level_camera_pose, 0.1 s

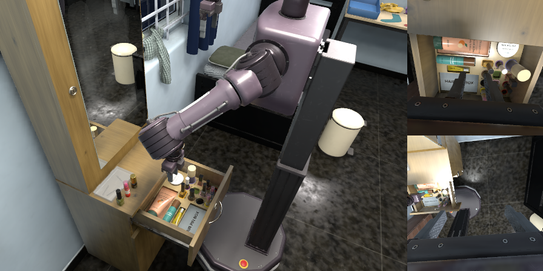R 60 489 1174, 0 100 0, 41 0 91, 110. L -54 968 775, 0 100 1, 40 -1 92, 34. Base. Camera 1730, 6 68 73, 100 -8 0
R515622543500600500541500591110 L487742444500600501540499592034 B500500500

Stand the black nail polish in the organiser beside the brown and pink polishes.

L475736442
